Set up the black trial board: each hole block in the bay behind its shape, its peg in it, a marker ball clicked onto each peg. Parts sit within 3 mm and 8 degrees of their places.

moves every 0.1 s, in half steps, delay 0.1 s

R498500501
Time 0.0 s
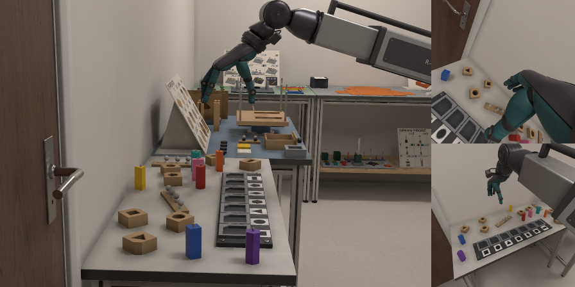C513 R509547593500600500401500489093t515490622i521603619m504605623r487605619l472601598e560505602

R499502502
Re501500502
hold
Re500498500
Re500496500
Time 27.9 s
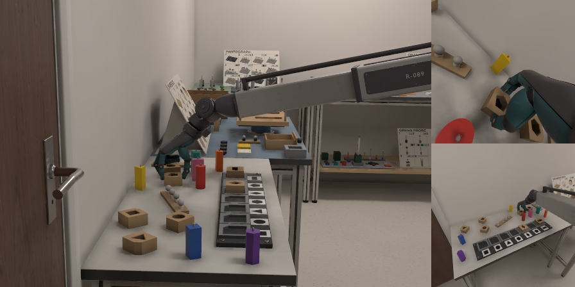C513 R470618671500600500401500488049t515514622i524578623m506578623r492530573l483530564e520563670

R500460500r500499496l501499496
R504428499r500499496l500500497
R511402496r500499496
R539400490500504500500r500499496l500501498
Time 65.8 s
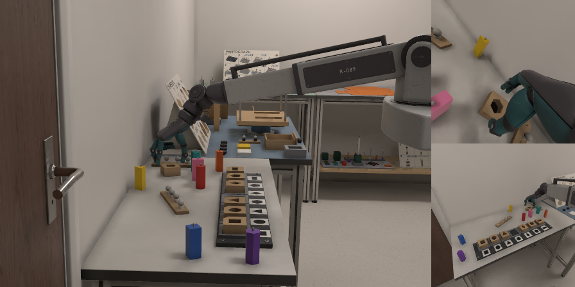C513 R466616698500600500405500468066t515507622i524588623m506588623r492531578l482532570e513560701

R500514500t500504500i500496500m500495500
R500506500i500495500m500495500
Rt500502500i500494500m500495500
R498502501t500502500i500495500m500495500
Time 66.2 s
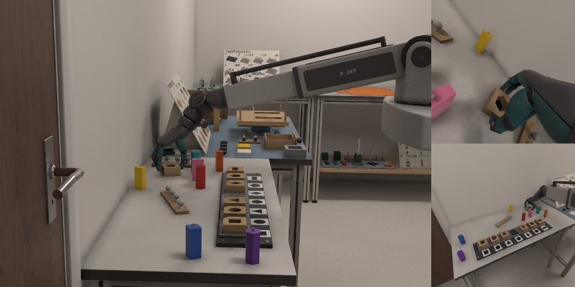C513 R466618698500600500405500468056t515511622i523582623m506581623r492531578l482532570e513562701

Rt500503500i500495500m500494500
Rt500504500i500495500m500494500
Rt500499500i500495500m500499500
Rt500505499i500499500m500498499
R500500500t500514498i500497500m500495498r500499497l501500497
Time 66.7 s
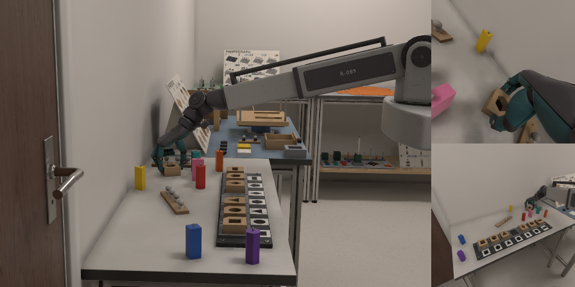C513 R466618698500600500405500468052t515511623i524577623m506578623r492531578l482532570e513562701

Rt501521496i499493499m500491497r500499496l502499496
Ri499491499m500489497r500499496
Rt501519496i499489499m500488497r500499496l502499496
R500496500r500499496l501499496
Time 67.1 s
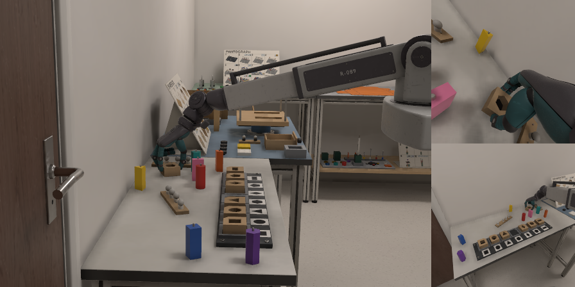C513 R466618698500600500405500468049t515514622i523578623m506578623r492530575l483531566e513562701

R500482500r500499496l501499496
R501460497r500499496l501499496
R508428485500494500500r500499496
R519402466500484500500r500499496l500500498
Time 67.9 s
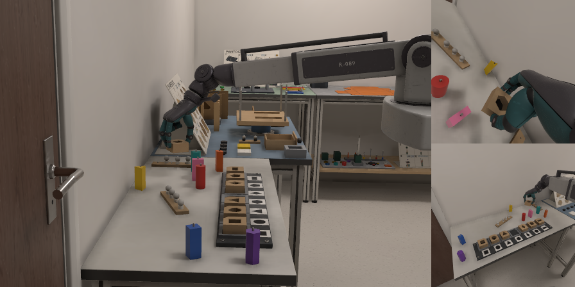C513 R476593682500600501416500446049t515514622i524578623m507578623r492528567l483530559e521539689

R571496393499452498500
R570500391498450496500r500500497l501501499
R570502391498450496500
R570504391499450498500
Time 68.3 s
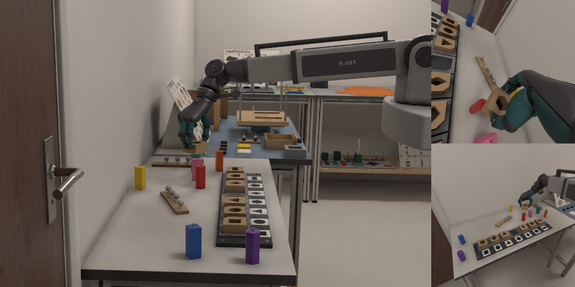C513 R491591659500600501441501420049t515514622i524578623m506578623r492528565l483531557e529538674

R570512391499450498500
R570524391498452496500
R567542395498454496500
R563558404499456498500
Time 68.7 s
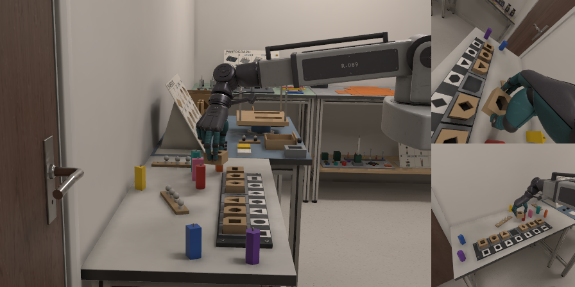C513 R507595635500600502473502404049t515514622i524578623m506578623r492528564l483531557e535542656

R547564427497466499500
R529560455497478499500
R514546478
R504528494499496498500
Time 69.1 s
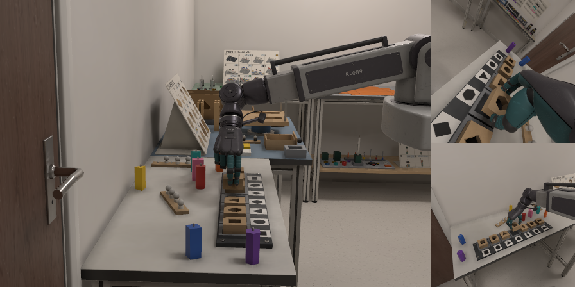C513 R516608621500600502495502400049t515514622i524578623m506578623r492528564l483531557e538552647

R500514500
R499506503
R499502503
hold
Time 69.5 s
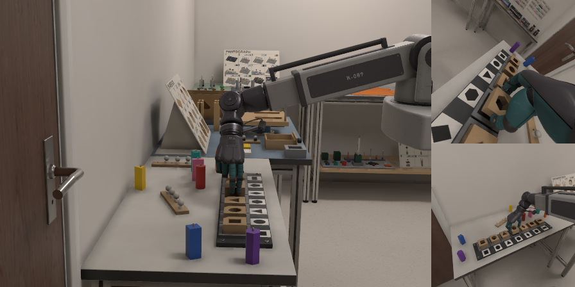C513 R516611621501600502496502400049t515514622i524578623m506578623r492528564l483531557e537554647

hold
R499504503499500498500
R499508503497500493500
R498510505497500490500
R498510505497500490500
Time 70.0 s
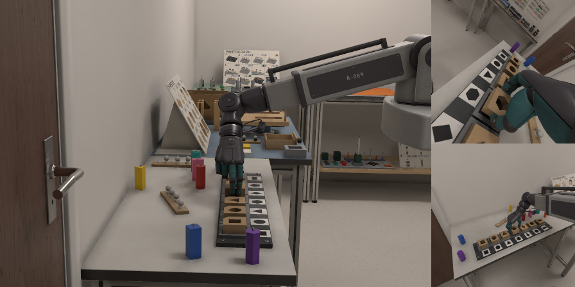C513 R517612621505600500496501400049t515514622i524578623m506578623r492528564l483531557e535555648

R499510503
R496510502
R495506503
R496502502499500503500
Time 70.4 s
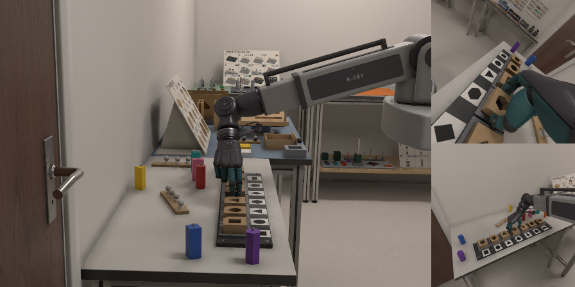C513 R516614622507600500496500400049t515514622i524578623m506578623r492528564l483531557e534558649

R500504500501500506500
R503506501500500509500
R504508503500500509500
R503506501501500506500
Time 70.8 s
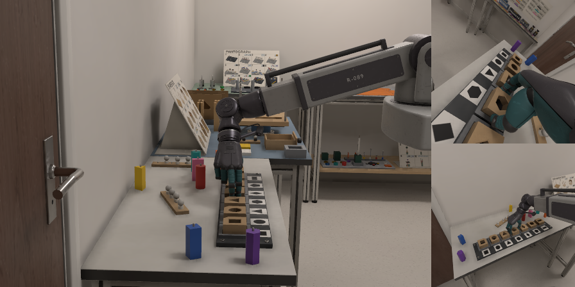C513 R516615622502600499496500400049t515514622i524578623m506578623r492528564l483531557e537558649

R501504502
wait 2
R498502501t501516497i499491499m500490497
Rt500507499i500496500m500496499
Rt500499500i500501500m500501500r500500501
Rr500500499
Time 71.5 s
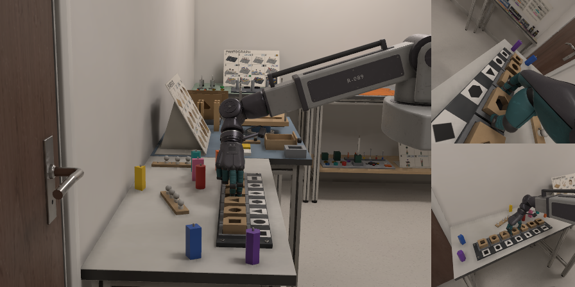C513 R517615622500600500496500400051t515513622i524579623m506579623r493528565l484531557e537558649

R499500503t500499500i500501500m500501500r500500499
R499496503t500499500i500501500m500501500r500500499
R498480501t500498500i500502500m500502500
R496460502t500500499i499500500m500499500
R484436508499496503500t500501500i500499500m500499500
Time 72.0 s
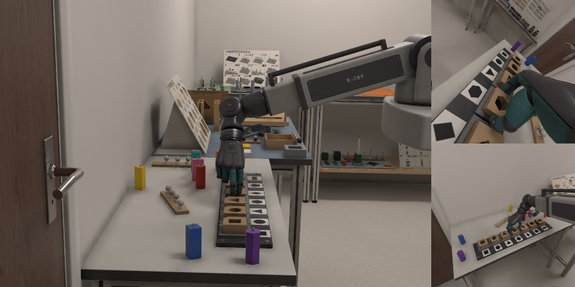C513 R517612622500600500496500400055t515511622i524581623m506581623r493528565l484531557e537554649

R467424518499494507500t500502500i500499500m500501500r499501505l499500506
R438444532499490512500t500503500i501500500m500501500r499501506l499500505
R411474545501486515500r499502510l499501509
R397492554500484518500l500500504
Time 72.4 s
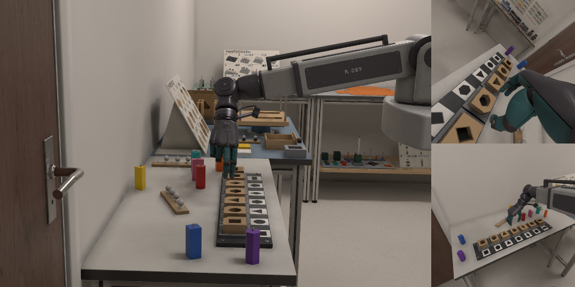C513 R507599627493600499502500400052t515513622i524580623m506581623r492529570l482531561e527545654

R394500557498482519500r500502506l500501508
R392502556498482519500
R392502556499482521500r500501502
R394500557499484521500
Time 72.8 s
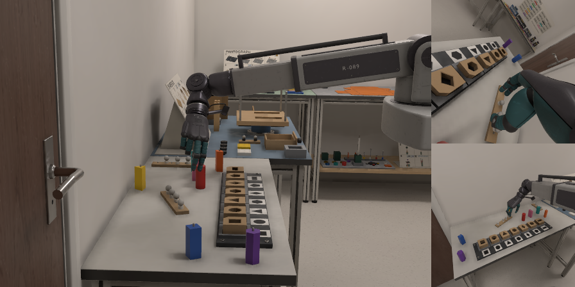C513 R483599638480598496516499401051t515514622i524580623m506581623r492531578l482532569e506546665

R394500557496484520500
R393502555496482520500
R399504553496484520500
R421502542496488515500
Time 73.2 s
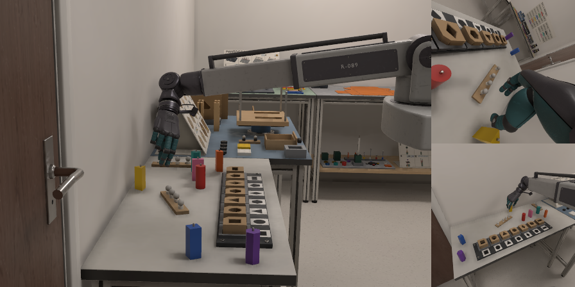C513 R459599650467594490529500404051t515515622i524580623m506581623r492531578l482532570e486548678

R446500530498492510500
R472500516499496507500
R491500504
hold
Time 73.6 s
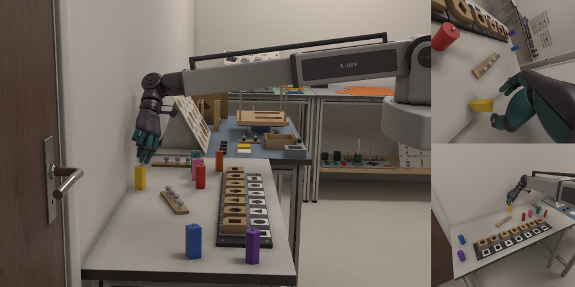C513 R448599656462591486534500406051t515515622i524580623m506581623r492531578l482532570e479549682

hold
hold
Rt500501500i500498500m500498500
Rt500505500i500495500m500494500
Rt500508500i500492500
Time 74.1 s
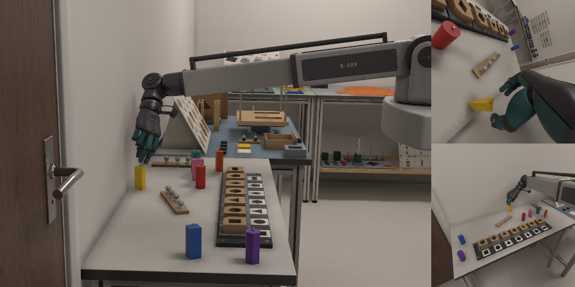C513 R449599656461591486534500406048t515516622i524578623m506579623r492531578l482532570e479549682

Rt500509500i500495500m500494500
Ri500494500m500494500
Rt500498500i500498500m500497499r500500499
Rt499498500m500498500
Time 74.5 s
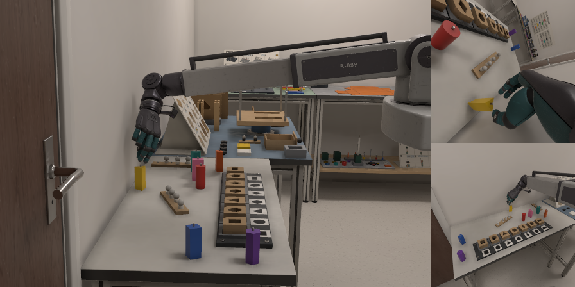C513 R449599656461591486534500406034t515522622i524571623m506571623r492531578l482532570e479549682

Rt499501500i500499500m500499500
Rt500504500i500497500m500498500
Rt501509498i499495499m500496499r500499497l500500498
R498502501t500502500i499500500m501500500r499500500l500500501
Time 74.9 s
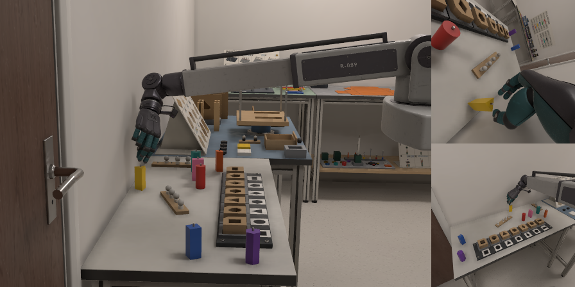C513 R449599656461591486534500406028t515526622i524568623m506569623r492531578l482532569e479549682

R498518501500502500500i500502500m500501500
R497536499
R497548499500502500500l500501501
R497550499t500501500i500499500m500498500
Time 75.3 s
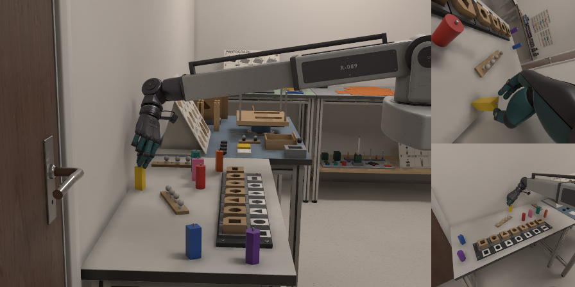C513 R448607655461591487533500405029t515526622i524570623m506570623r491531579l482532570e479555682

R500542500t500505500i500496500m500495500
R500528500i500496500
R501516502t500504500i500495500m500495500
R500508500t500504500i500495500m500495500
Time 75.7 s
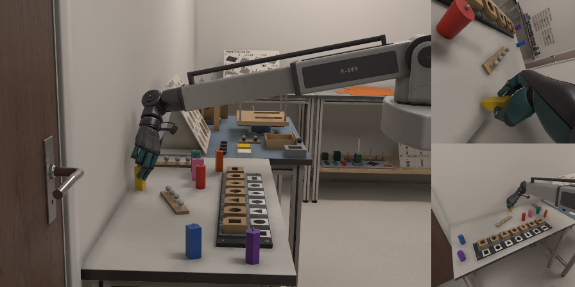C513 R448613655461591487533500405020t515530622i524565623m506564623r491531579l481532570e479561682

Rt500499500i500495500m500495500
R500502500i500501500m500495500
Rm500494500
Rt501505499i500498500m500499500
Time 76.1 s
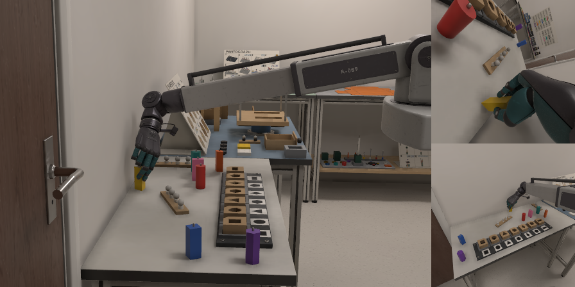C513 R448613655461591487533500405020t515528622i524565623m506560623r491531579l481532570e479561682

Rt501511497i499494499m500499498r501499497l501500499
Rm500499498r501499496l502499496
Rm500496498r501499496
Rr500499496l502499496
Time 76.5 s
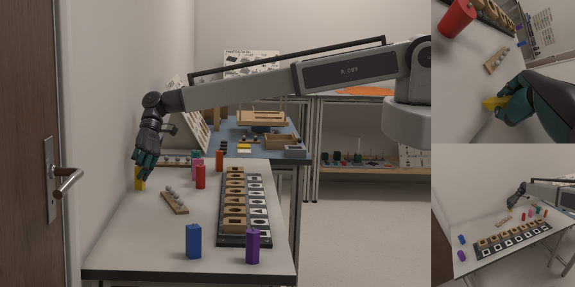C513 R448613655461591487533500405016t515530622i524563623m506561623r492530575l483531566e479561682

Rr500499496l501499496
Rr500499496l501499496
Rr500499496l501499496
Rr500499496l501500497
Rr500499496
Rr500499496l500500498
R500496500
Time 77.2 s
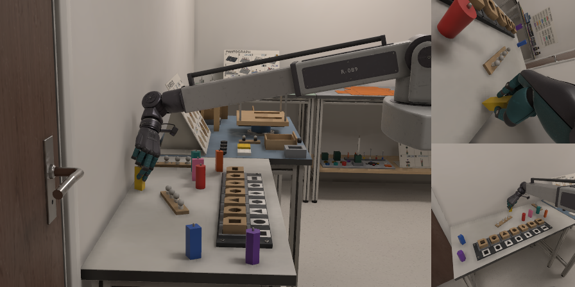C513 R448613655461591487533500405016t515530622i524563623m506561623r492528568l484530559e479561682

R504480498
R510460493r500500497l500501499
R532436474502498499500
R557422453
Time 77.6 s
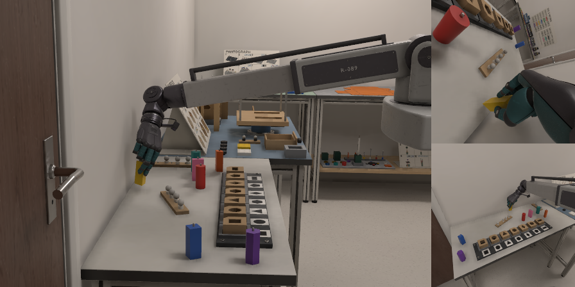C513 R451605653461591487533501406016t515530622i524563623m506560623r492528566l483531557e482554679

R583444436499496498500
R596472427499494498500t502510497i499495499m500496498r500501498
R602492420501494497500t502511497m500495498
R602500420501494497500t502512496i499494499
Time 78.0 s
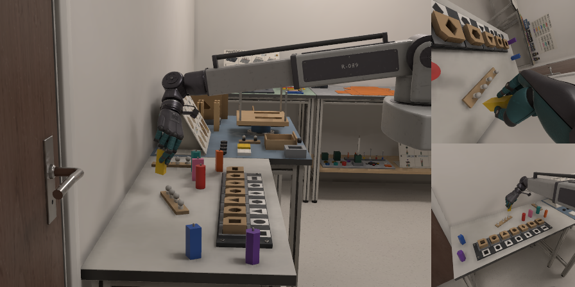C513 R474597635463592487537501407015t515531622i524562623m506560622r492529565l483531557e501546665

R602502420501494497500r499500498l501500500
R602500420501494497500
R602500420500494500500
R602500420499494498500
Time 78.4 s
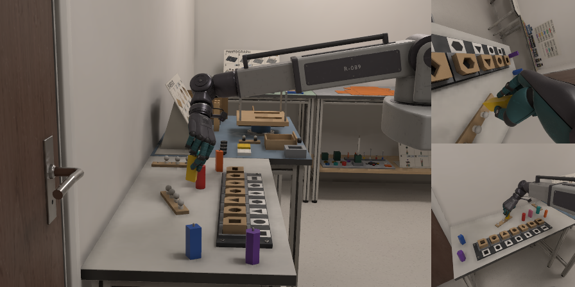C513 R494597619463592486540502408015t515531622i524562623m506560622r492529564l483531557e523545649

R599500424501494497500
R591500430501494497500
R566502448499496498500
R542506467
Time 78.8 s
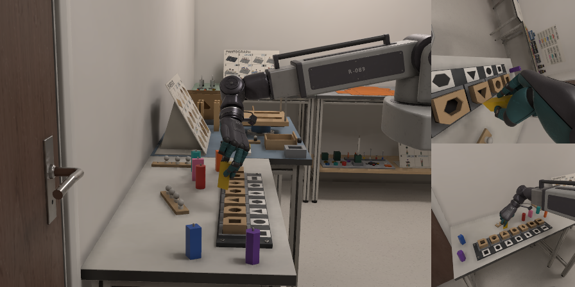C513 R513597605464592486543503410015t515531622i524562623m506560622r492529564l483531557e540544637

R517512485499498498500t501510497i499495499m500496498
R504516498t500508498i500496499m500497499l500500501
R499512503
R499506503
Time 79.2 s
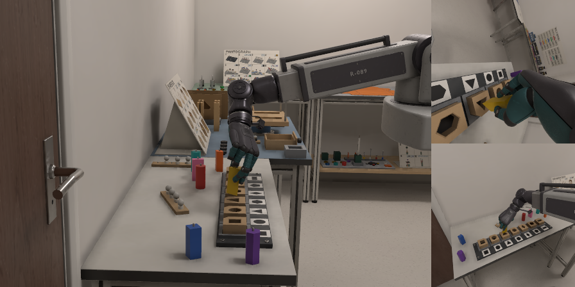C513 R516600602465593486544503410015t515531622i524562623m506561623r492528564l482531557e542546635

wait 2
R498500501
hold
R498500501499500498500
R496502502504500489500
